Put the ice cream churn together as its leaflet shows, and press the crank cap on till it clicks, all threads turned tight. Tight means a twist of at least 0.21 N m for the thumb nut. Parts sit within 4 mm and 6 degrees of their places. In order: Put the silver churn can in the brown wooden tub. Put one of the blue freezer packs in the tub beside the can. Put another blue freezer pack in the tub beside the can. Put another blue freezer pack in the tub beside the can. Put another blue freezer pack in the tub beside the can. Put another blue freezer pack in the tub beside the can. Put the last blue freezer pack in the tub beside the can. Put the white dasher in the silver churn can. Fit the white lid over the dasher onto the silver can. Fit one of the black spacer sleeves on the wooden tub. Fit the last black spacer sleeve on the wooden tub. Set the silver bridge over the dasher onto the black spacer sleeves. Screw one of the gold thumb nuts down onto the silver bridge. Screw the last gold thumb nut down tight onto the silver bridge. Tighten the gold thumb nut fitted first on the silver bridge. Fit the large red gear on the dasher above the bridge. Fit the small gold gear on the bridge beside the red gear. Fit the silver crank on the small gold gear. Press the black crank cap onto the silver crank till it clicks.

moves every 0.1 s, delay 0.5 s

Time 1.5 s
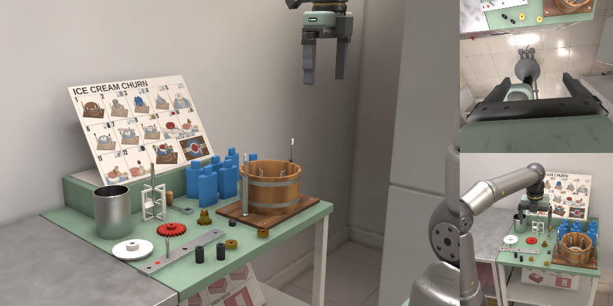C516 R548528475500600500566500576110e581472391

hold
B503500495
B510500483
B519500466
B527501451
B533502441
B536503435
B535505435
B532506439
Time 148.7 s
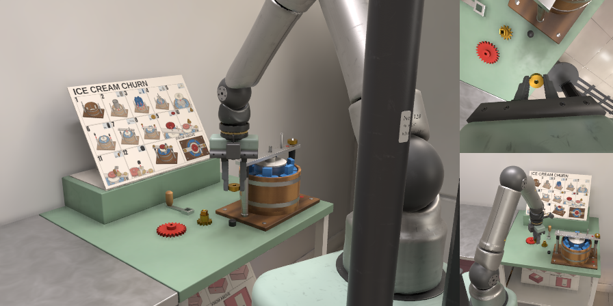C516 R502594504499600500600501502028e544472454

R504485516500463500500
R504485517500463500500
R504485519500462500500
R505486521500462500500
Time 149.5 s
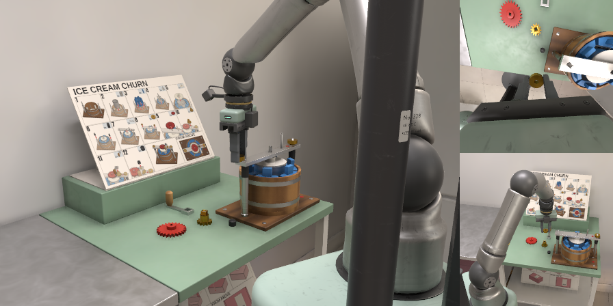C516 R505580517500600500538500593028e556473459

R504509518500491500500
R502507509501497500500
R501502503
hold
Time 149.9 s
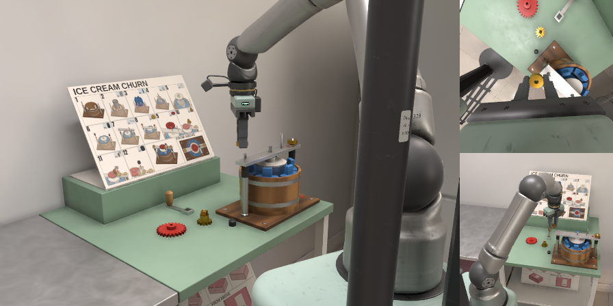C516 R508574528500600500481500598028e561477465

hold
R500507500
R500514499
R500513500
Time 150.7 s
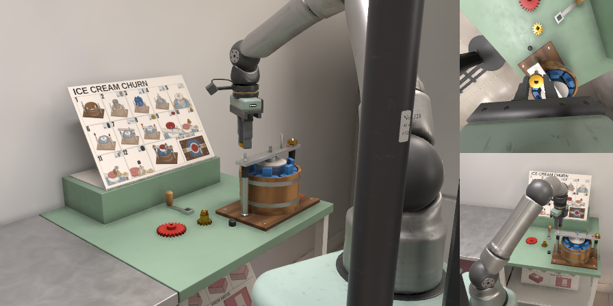C516 R509579535500600500467500594028e562483472

R500507500
hold
R499502500500504500500
R499502500500524500500e496499499
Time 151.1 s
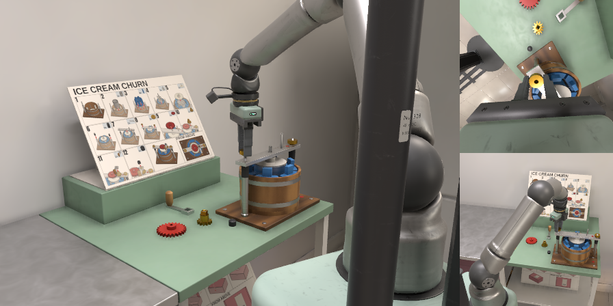C516 R509583535500600500467500594028e562483473

R499502500500544500500
R499502500500553500500
R499502500500556500500
R499502499500556500500
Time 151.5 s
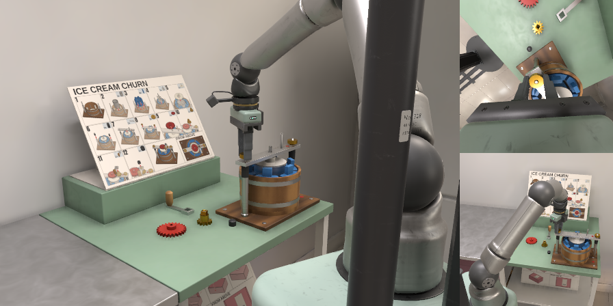C516 R509585535500600500468500595028e562484474

R499502499500556500500
R499502499500556500500
R499502499500556500500
R499502499500556501500
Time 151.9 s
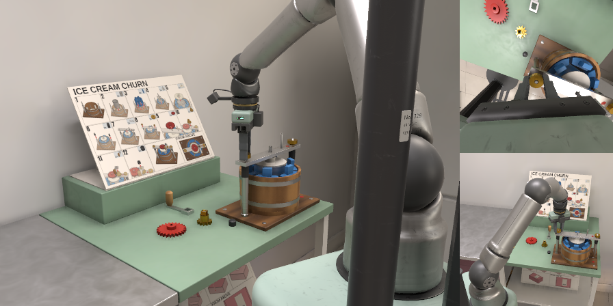C516 R509585535500600500543500591028e556482471

R499502499500556501500e488499496
R499502499499556500500
R499502500500556500500
R499502500500556500500
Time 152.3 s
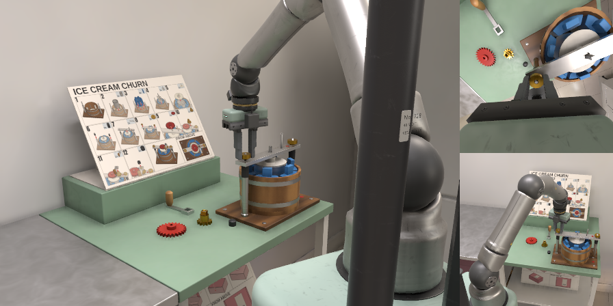C516 R509585535500600500593500538028e550481468

R499502500500556501500
R499502500500556500500
R499502500500556500500
R499502500500556500500
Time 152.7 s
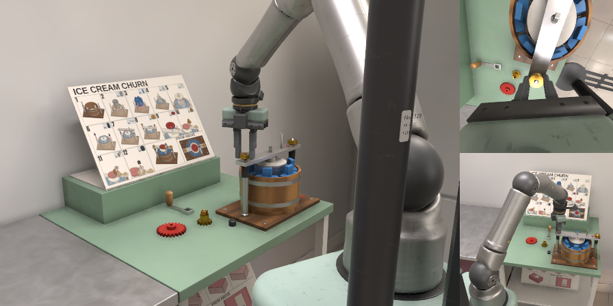C516 R509585535500600500589500455027e545480466

R499502500500556500500e488502496
R499502500500556500500
R499502500500552500500
R499502499500532500500
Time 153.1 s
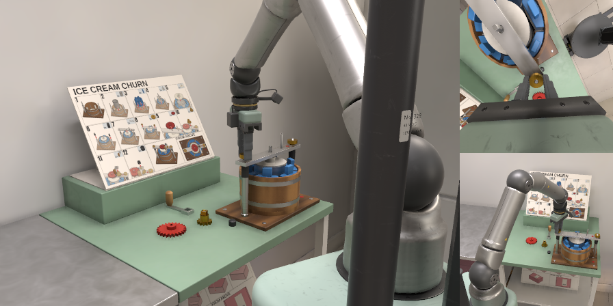C516 R509585535500600500515500401027e536480462

R499502499500511500500
hold
hold
R499502499500500500510
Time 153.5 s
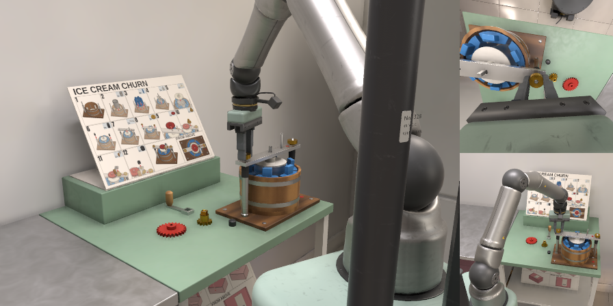C516 R509585535500600500444500417027e532480461

R499502499500500500509
hold
hold
R501500501500488500500
R500500501500465500500
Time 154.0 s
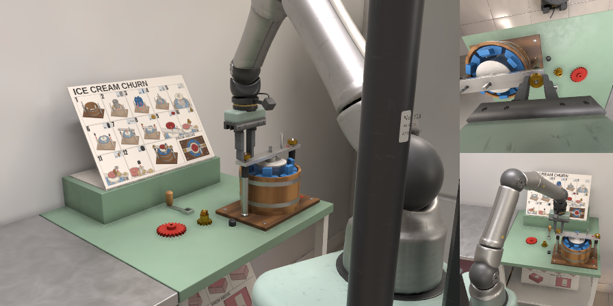C516 R509585535500600500430500429027e530481460

R500499500500450500500
R500499500500446500500
R500500500500446500500
R500500500500445500500
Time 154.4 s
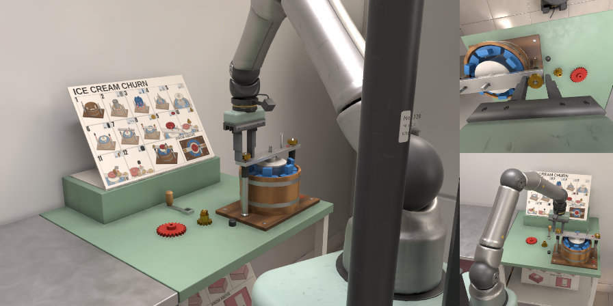C516 R509586535500600500432500427036e530481460

R500499500500445500500
R500499500500445500500
R500499500499446500500e518500508
R500500500499445500500
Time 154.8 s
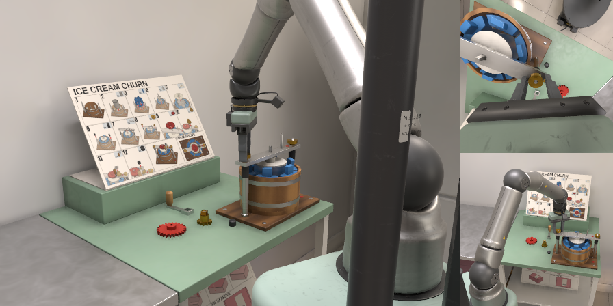C516 R509585535500600500489500401036e534480462

R501500501500445501500
R500500500500445500500
R500500500500446500500
R500500500500446500500
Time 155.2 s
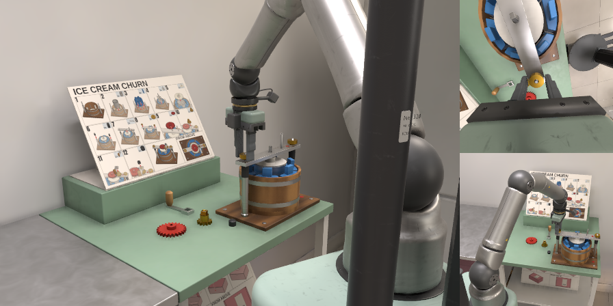C516 R509585535500600500575500434036e543480465

R501500500500445500500
R500500500500445500500
R500500500500445500500
R500500500500445500500
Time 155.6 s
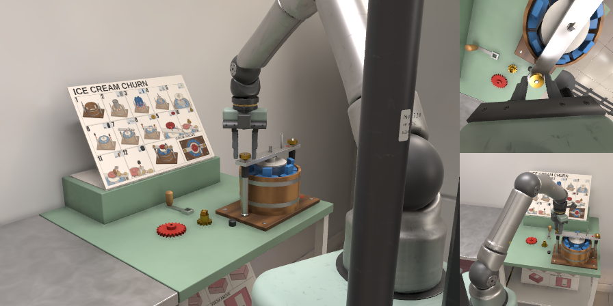C516 R509585535500600500600500502036e547480467

R500500500500445500500e517507508
R500500500500446500500
R500500500500446500500
R500500500500445500500
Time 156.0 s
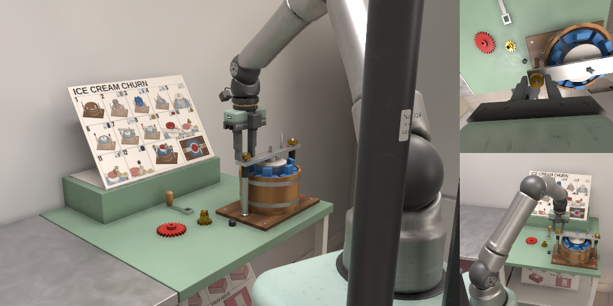C516 R509585535500600500565500576036e554481470

R500500500500445500500
R500501500500446500500e517510509
R500500500500445500500
R500500500500445500500
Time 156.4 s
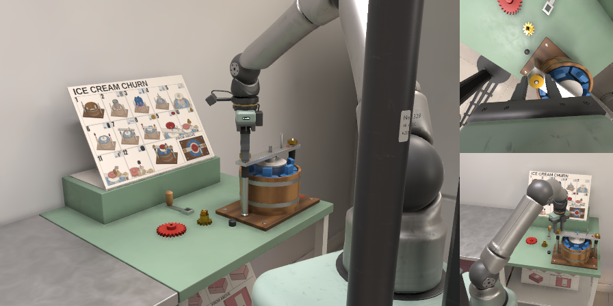C516 R509585535500600500476500597036e562485474

R500500500500458500500
R500501500500481501500
hold
R500500500500500500500
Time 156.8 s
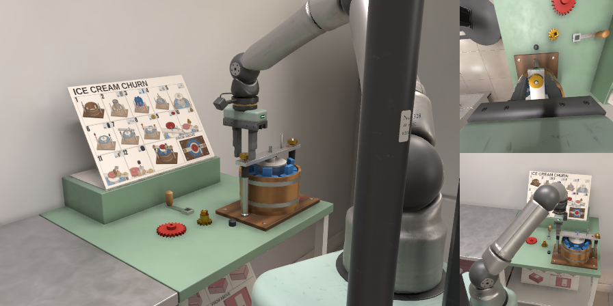C516 R509585535500600500417500556036e567488477

hold
R500500500500500500478
hold
hold
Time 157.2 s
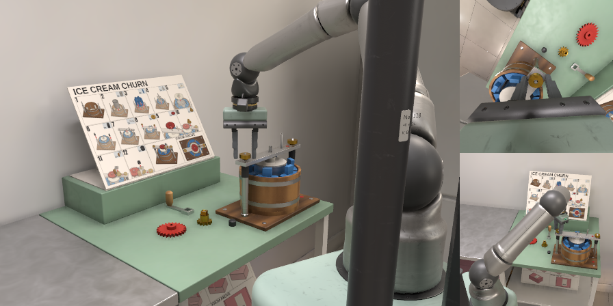C516 R509585535500600500400500499036e572491480

hold
R499500500500513500500
R499500500500535500500
R499500500500550500500
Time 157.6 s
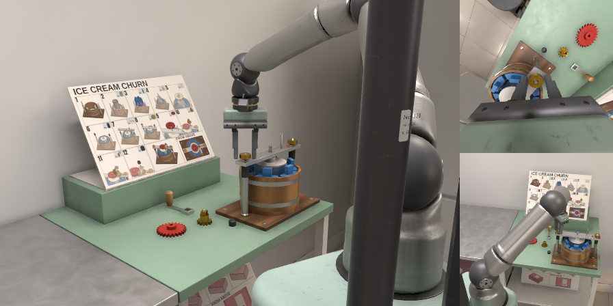C516 R509585535500600500400500499028e572491480

R499500500500554500500e486491493
R499500500500555500500
R499500500500555500500
R499500500500554500500
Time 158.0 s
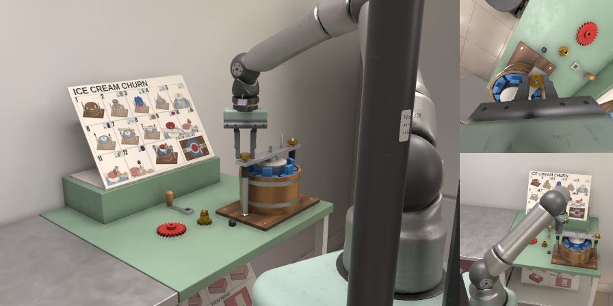C516 R509585535500600500400500507027e571491479

R499500500500555500500
R499500500500555500500
R499500500500555500500
R499500500500555500500e487496494
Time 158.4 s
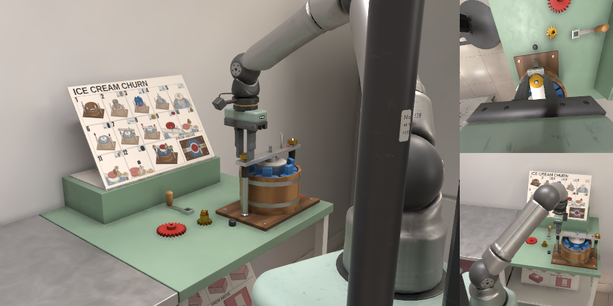C516 R509585535500600500436500577027e565486476

R499500499500554500500
R499500499500555500500
R499500499500555500500
R499500499500555500500
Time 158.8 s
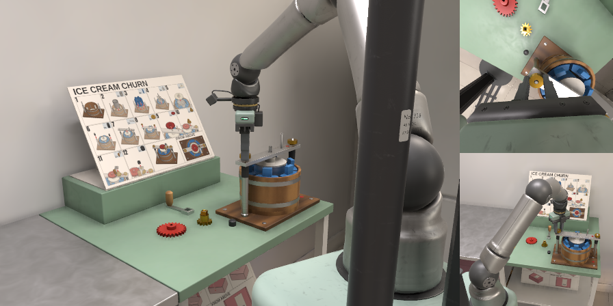C516 R509585535500600500515500599027e558483472

R499500499500555500500
R499500499500555500500
R499500499500555500500
R499500499500554501500
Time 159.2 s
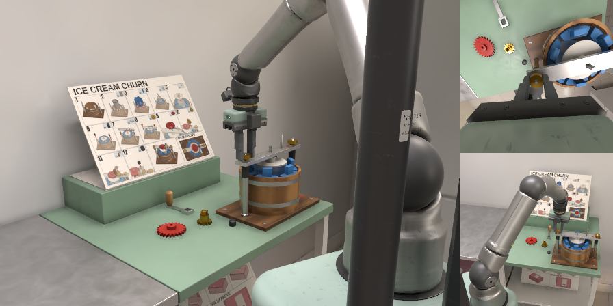C516 R509585535500600500589500545027e550481468

R499500499500554501500e490500496
R499500499500555500500
R499500499500555500500
R499500499500555500500
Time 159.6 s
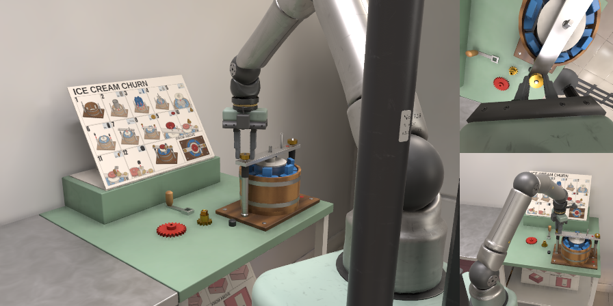C516 R509585535500600500593500463027e543480465

R499500500500554500500
R499500500500554500500
R499500500500555500500
R499500500500543500500
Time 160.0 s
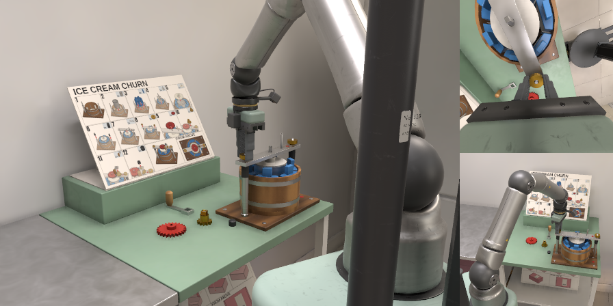C516 R509585535500600500544500410027e539480463

R499500500500520500500
hold
hold
R499500500500499500510
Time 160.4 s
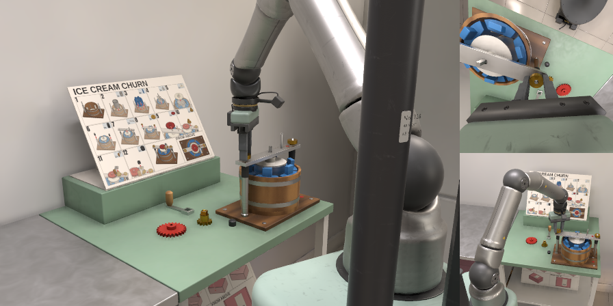C516 R509585535500600500462500407027e532480461

R499500500500499500509
R500500500500496500500
R501501500500476500500
R501501499500455500500
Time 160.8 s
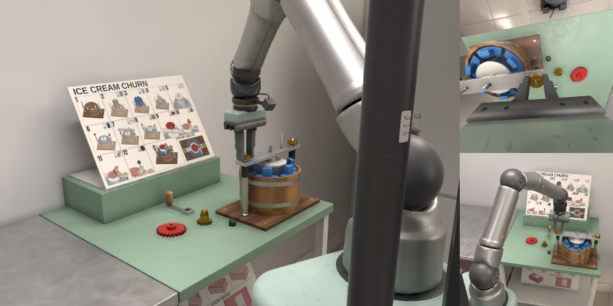C516 R509585535500600500429500429027e529481459

R501500500500447500500e518497507
R500500500500446500500
R500500500500445500500
R500500500500445500500
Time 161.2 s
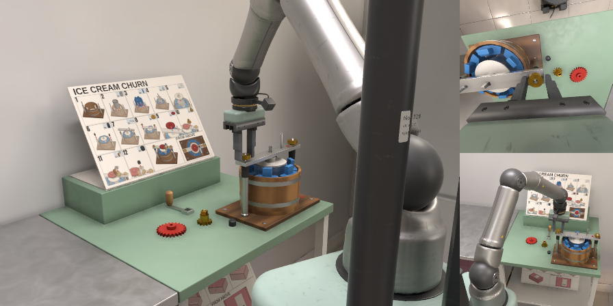C516 R509585535500600500435500424036e530481460

R500499500500445500500
R500500500500445500500
R500500500500445500500
R500500500499446500500
